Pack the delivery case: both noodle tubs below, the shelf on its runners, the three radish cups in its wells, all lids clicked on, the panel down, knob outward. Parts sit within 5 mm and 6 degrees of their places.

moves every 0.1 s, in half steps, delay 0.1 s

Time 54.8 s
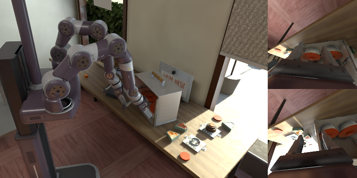C533 R527698495544587523456499590064e479584471 L494704532544590499502500600064e452586533

hold
R499498492498502502500
hold
hold
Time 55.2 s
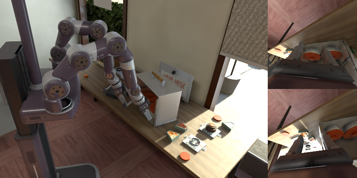C533 R526697490540590518460499591064e479581468 L494704532544590499502500600064e452586533

hold
hold
B501498500
B504492500
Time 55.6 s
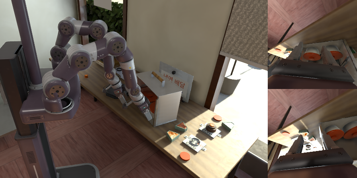C533 R526697490540590518460500591064e479581468 L494704532544590499502500600064e452586533

B509483500
Re504500501 B514474500
B519465500
R503500494 B523457499
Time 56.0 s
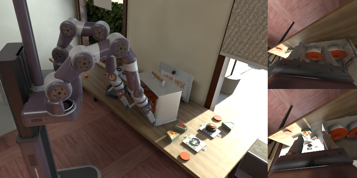C533 R532697483540590518460500591064e483582463 L500704526545589499502500600064e457586527

B526450499
B529445499
B531442500
B533439500
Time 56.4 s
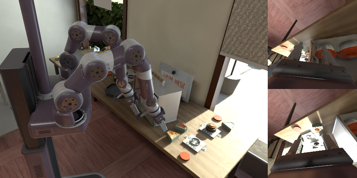C533 R548697465540590518460500592064e498581446 L515704507545590499502500600064e472586510

B533437500
B533437499
B533438499
B531441499
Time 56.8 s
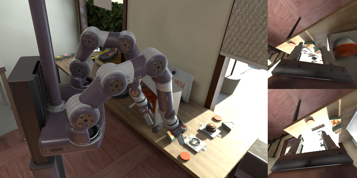C533 R567697442540590518460500592064e517581424 L535704484544590499502500600064e491586488

B529445500
B526451500
B523458499
B518466499
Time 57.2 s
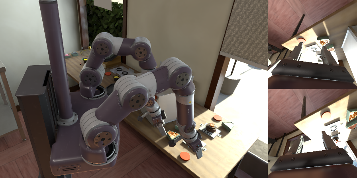C533 R583697422540590518460499592064e534581404 L551704465544590499502500600064e507585468

B514474500
B509482500
B505491500
hold
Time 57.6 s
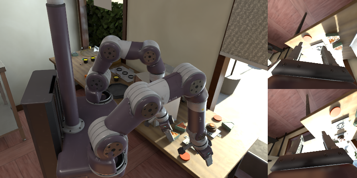C533 R590697413540590518460499592064e542581394 L558704456544590499502500600064e516585458

hold
hold
hold
hold
